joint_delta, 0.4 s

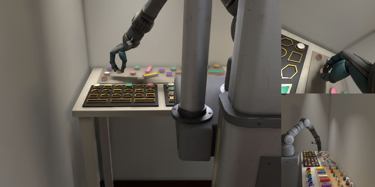R joints -36 44 8 95 48 10 -66, 428 390 50, 0 0 -100, 50 87 0, 17, tips 13 25 105, 18 54 106, 4 54 106. Torso joints 501. Base. Camera -618 224 430, 91 7 -42, 7 -100 -2

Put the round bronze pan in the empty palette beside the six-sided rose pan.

R763395787795481263526485t501512497i499492498m500496498 B500500500
